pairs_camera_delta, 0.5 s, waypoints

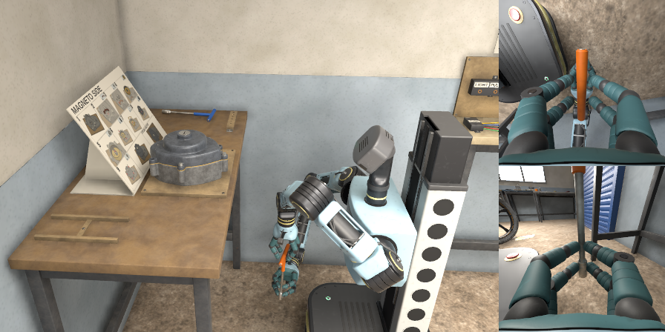R 122 468 1651, -33 43 -84, -94 -16 29, 3, tips 18 -10 130, 19 10 130, -19 13 131, -19 -11 131. L 126 314 1565, 0 88 47, -95 -15 27, 23, tips 18 19 131, 19 -19 131, -19 -19 131, -19 19 131. Base. Camera 1520, 0 -88 -47

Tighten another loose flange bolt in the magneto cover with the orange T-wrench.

R: position x=+0 y=+0 z=+0 grip=-3 thumb thumb_x=+0 thumb_y=+9 thumb_z=-4 index index_x=-1 index_y=-13 index_z=-6 middle middle_x=+0 middle_y=-20 middle_z=-9 ring ring_x=-1 ring_y=+19 ring_z=-10 | L: position x=+1 y=+2 z=+1 grip=-16 thumb thumb_x=+0 thumb_y=-10 thumb_z=+0 index index_x=+0 index_y=+8 index_z=+0 middle middle_x=+0 middle_y=+8 middle_z=+0 ring ring_x=+0 ring_y=-8 ring_z=+0 | base forward=+0 left=+0 turn_left=+0.0
